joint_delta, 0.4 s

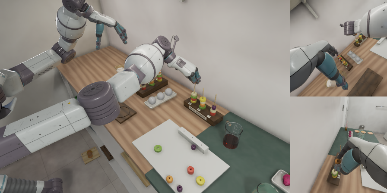R joints 128 -1 -95 45 -127 90 -49, 1041 39 199, 45 12 -88, 25 -97 0, 11, tips 22 36 153, 23 78 154, 9 56 78. L joints 113 50 -38 112 68 -112 45, 689 273 399, 0 0 -100, -100 0 0, 119, tips 22 14 152, 30 -130 154, 6 -130 154. Torso joints 364. Base. Camera 584 -700 756, 19 78 -60, 94 -32 -11

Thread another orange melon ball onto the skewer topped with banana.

R492475497453496481489489t501510498i501491498m500499501 B500500500
